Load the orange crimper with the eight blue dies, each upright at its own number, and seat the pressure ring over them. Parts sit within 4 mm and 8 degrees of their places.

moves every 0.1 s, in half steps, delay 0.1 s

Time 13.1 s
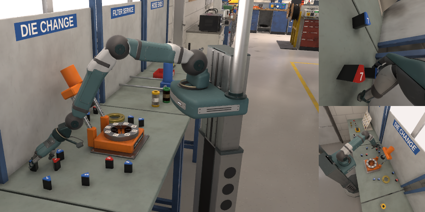C521 R380681549456584533440500420055t515500625i515594625m506544575e463560571

R502440499
R500450500
R498466501
R498482501
hold
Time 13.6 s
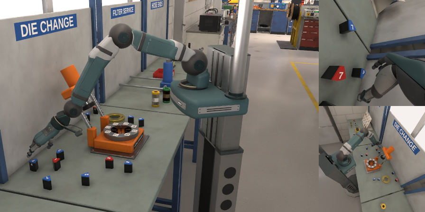C521 R380668549457584533440500420055t515500625i515594625m506544575e466550572

hold
hold
R496500501505498494500
R491496501508496487500
R488494501509496481500
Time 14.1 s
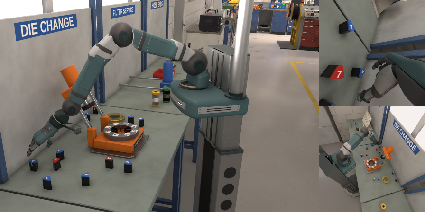C521 R380667549459585534441504419055t515500625i515594625m506544575e466549572

R488492501510496480500
R490492500510496480500
R490494500508496484500
R494496499504498492500
hold
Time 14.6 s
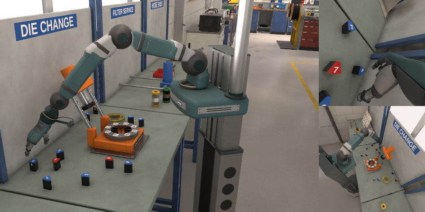C521 R378666549472587540446520418055t515500625i515594625m506544575e466551572

R500500500
hold
R500502500
R500512500502500499500
R500526500
R500540500
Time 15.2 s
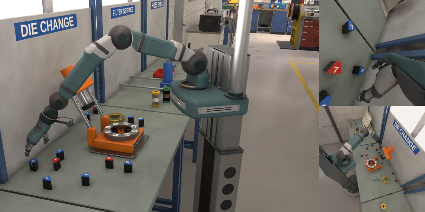C521 R378667549472587540446521419055t515500625i515594625m506544575e465552572

R498546501500500500500
R498546501
R500542500
R502532499
R502522499
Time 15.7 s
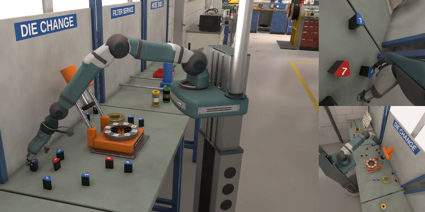C521 R377678550473587541446521419055t515500625i515594625m506544575e463561571

R502510503
R506502508
R509500513501500502500
R512500516
R512500516
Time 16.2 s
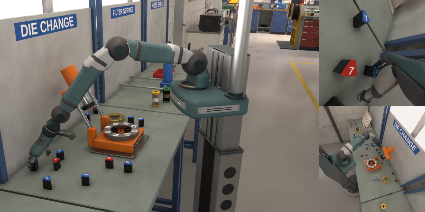C521 R379681551472587541446521419055t515500625i515595625m506544575e462562572

R507498513501500502500
R504498505
R499492498
R496476495
R496458495
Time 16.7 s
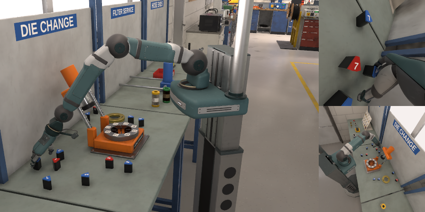C521 R380681553472587541446521419055t515499625i515595625m506544575e463560573

R499446498
R499440498
R500450500
R500464500
R500482500500500497500
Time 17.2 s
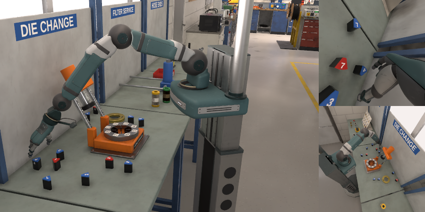C521 R380667552471587541446521419055t515500625i515594625m506544575e466550573

hold
R500502500500500500500
R501502502
hold
hold
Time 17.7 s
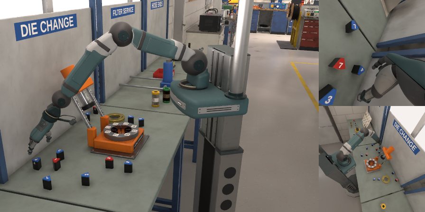C521 R380665552472587541446521419055t515500625i515594625m506544575e466549573

R500500500502494506500
R501502502507486513500
R501504502508482519500
R503504500510480520500
R503504500511482519500
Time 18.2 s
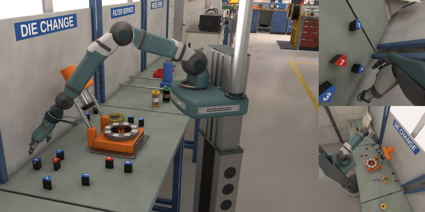C521 R379665553461582542451520415055t515500625i515594625m506544575e466548573

R501504502509486516500
R500502503506492508500
hold
R500500500
hold
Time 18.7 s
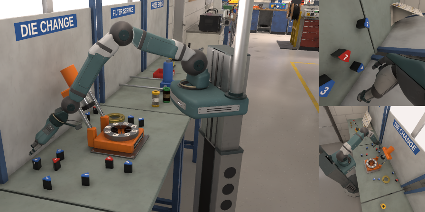C521 R379666553448575542459521411055t515500625i515594625m506544575e467548573

R500502500
R500512500
R500526500
R500540500
R499546498
R500546500
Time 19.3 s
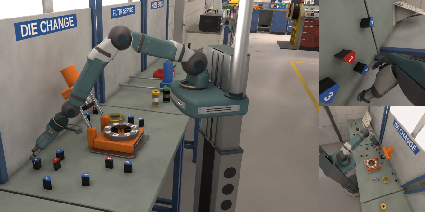C521 R379673553449575542459521411055t515500625i515594625m506544575e465552572

R500542500
R500532500
R500522500
R502510503500500503500
R506502508
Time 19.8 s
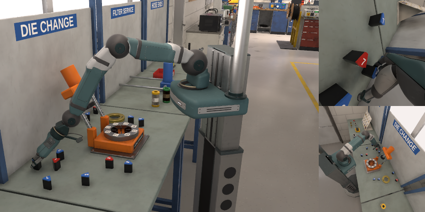C521 R379681553448575542459521411055t515500625i515594625m506544575e463560572

R508500514502500503500
R508500519504498505500
R509500516
R507500513501500504500
R504498505
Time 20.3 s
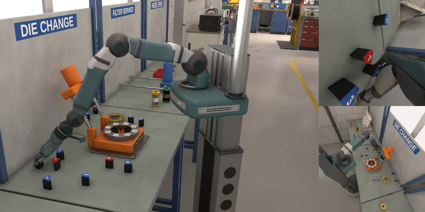C521 R381681557445572542459521411055t515500625i515595625m506544575e463559573

R499492498500500500500
R496476495500500497500
R496458495
R499444498
R500440500
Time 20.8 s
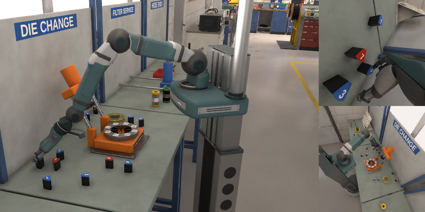C521 R381675556445572542459521411055t515499625i515594625m506544575e464555573

R500450500
R500466500
R500484500
hold
hold
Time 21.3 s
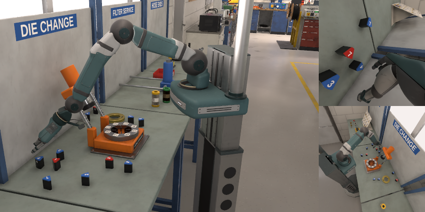C521 R381665556445572542459521411055t515500625i515594625m506544575e467546574

R499500496494506499500
R497498490489510498500t500505500i500493500
R495498484486512498500t500511500i500487500
R496500481485512496500t500511500i500487500
R495500484485512496500t500511500i500494500
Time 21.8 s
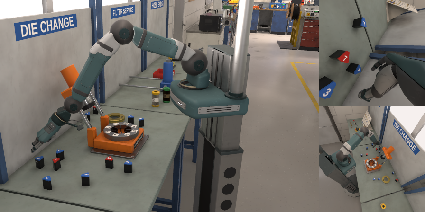C521 R380665553450577540452514413043t515506625i515585625m506544575e467547574

R495498486488510497500t500503500i500495500
R499498491492506499500t500503500i500496500
Rt500502500
Rt500503500
Rt500501500i500498500
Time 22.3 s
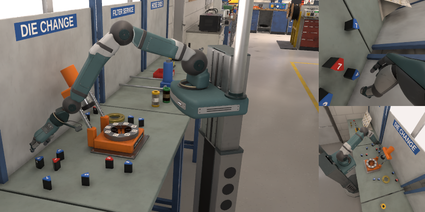C521 R380665551454580537447508416032t515513625i515578625m506544575e467547573

R498502501t500502500i500499500
R498510501t500507499i500492499m500500499
R500522500t500501500i500501500
R498540501
R497552500t500498500
R498548501m500500501
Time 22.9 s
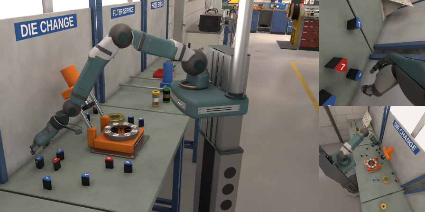C521 R380670551454580537447508416028t515517624i515576625m506544574e465551572

R500538500
R500524500t500506499i500494499m500500499
R500514500t500505500i500496500m500499500
Ri500496500m500499500
R500502500t500503501i500497501m500500501
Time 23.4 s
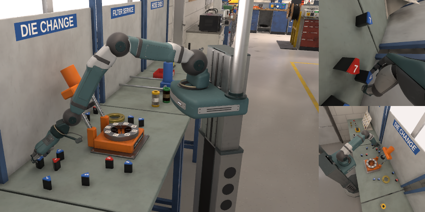C521 R379679551453580537447508416025t515519624i515574625m506544574e463559572

Rt500503500i500496500
Rt500504500i500495500
Rt500505500i500495500
Rt500501500i500495500
Ri500499500
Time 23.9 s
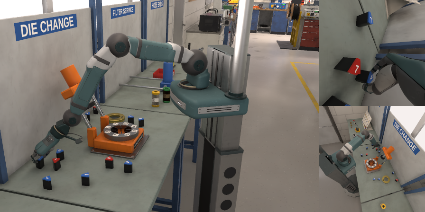C521 R379679551453580537447508416017t515524624i515568625m506543575e463559572

Rt500509498i501491498m500500498
R500500500t501519495i502484495m500500497
Rt502525492i503478492m500500497
R500496500t502523493m500500497
R500490500t502524493i503478492m500500497
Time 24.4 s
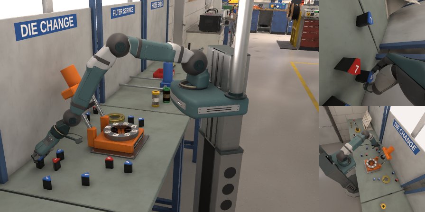C521 R379679551454580537447508416014t515526624i515566625m506543572e463559572

R500474500t502523493m500500497
R501458502m500500497
R504446502495506494500
R508442504489516485500m500500497
R511450509481530474500
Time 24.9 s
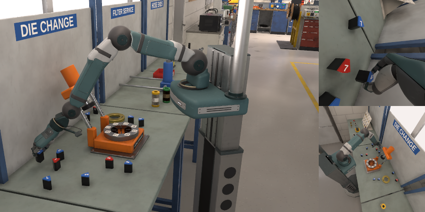C521 R380670551458583537445508417014t515526624i515566625m507544567e465552572

R517460513475544462500m500500497
R519472516470558455500
R522478516470568452500
R523484518473572453500m500501499
R524486520479576454500
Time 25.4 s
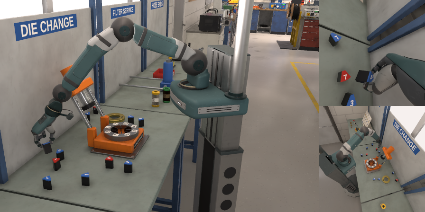C521 R387662554508597522415518451014t515526624i515566625m507544564e467544576

R527488520483578456500
R530488520488580457500
R531488522494582457500
R531492522498582460500
R532498521503580460500
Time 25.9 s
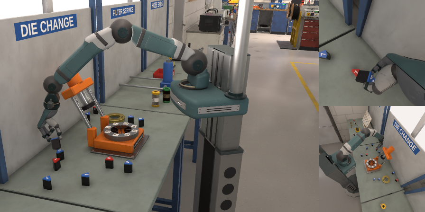C521 R397659558550585486416552514014t515526624i515566625m507545563e466546579

R535502521509580461500
R537508520515580462500
R537510517520580463500
R538510515526578464500
R539512513530574466500
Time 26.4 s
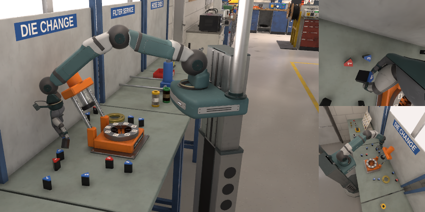C521 R406660562555571456464567565014t515526624i515566625m507545563e463553582

R539512513535570467500
R539508513541568468500
R540508511547564469500
R537512507548558470500
R529522506542546477500
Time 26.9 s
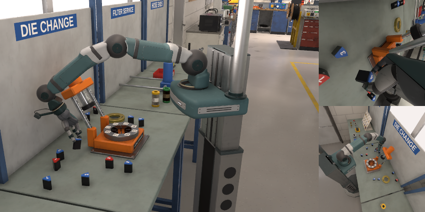C521 R417663566543575449540535585014t515526624i515566625m507545563e460562581

R524530505536532481500
R515538504523520488500
R507544503511510495500
R503536500
R500524500
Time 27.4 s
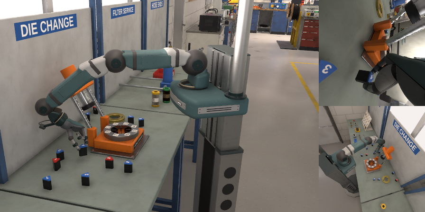C521 R421673567542581458561509579014t515526624i515566625m507545563e458577579

hold
R500502500500500500500
hold
hold
R500504500t500520494i503481494m500501499
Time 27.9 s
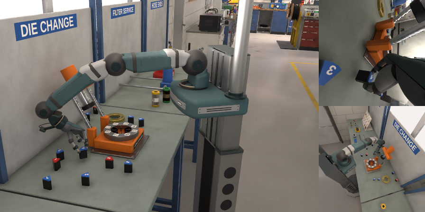C521 R421675567542581458561509579014t515526624i515566625m507545563e458581579

R502510499502502499500t500517495i503483495
R502516499t500515496i503485496
R500518500503502500500t500514496i502486496
R500514500t501513497i502487497
R500508500t501512497
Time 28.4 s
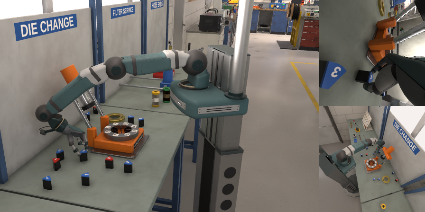C521 R421679567542581459562507578015t514526624i515567625m507545562e459585579

R500504500i502488497
Rt501511498
Ri501489497
hold
Rt501509498i501493498
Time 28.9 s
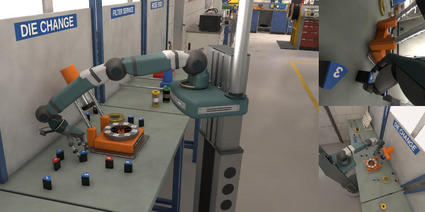C521 R421679567542581459562507578016t514525624i516566625m507545562e459586579

Rt500503499i500498499
Rt500499500i500501500
Rt500497500i500503500
Rt500496500i500505500
Rt501491500i501511500m500499505
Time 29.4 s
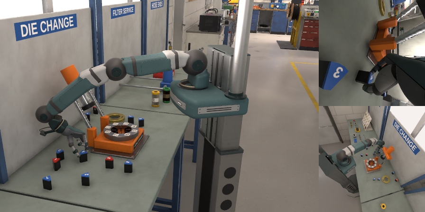C521 R421680567542581459562507578020t514522624i515568625m507545562e459586579

R500500500t501494500i500508500m500499506
Rm500500506
Rm500500506
R500500500t500501500m500499505
Rm500499504
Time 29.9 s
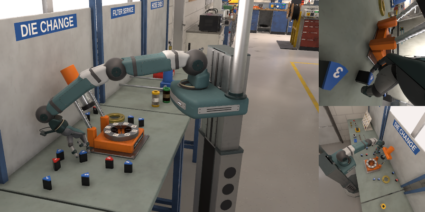C521 R421680567542581459562507578030t515516624i515577625m507544571e459586579

R500496500
R500488500m500500501
R500474500
R500462500
R500454500
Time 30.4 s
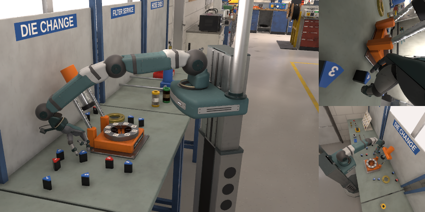C521 R421676567541581459562508578029t515517624i515577625m507544574e459583579

R501454502
R500462500
R500474500
R502488499
R500496500
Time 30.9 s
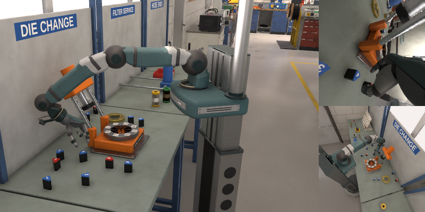C521 R421666567541581459562508578029t515517624i515577625m507544574e459573579

hold
hold
R488500501495498511500
R472502503489496525500t500494500i499506500
R449504505482492547500t500493500
R432506505478490565500i500505500
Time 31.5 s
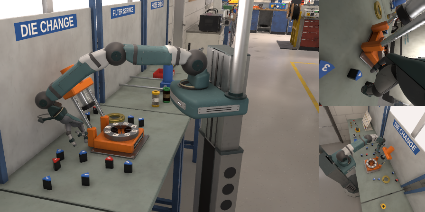C521 R418666567535583456560516578030t515516624i515578625m507544574e459568580

R424506504480486574500
R425506505481484573500
R441504503488488558500
R461502501494492539500
R482502498497496520500
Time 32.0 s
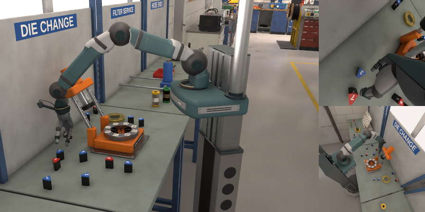C521 R398668568491582443527557578038t515510624i515583625m507544574e464549584

R496502501
hold
hold
R500510500
R500524500
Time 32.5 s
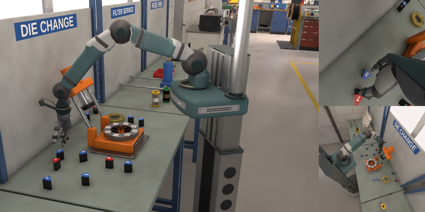C521 R395669568485580442521560577038t515510624i515583625m507544574e464548584

R500540500
R497550500
R498548501500502503500
R500538500t500506500i500495500
R502526499500500500500
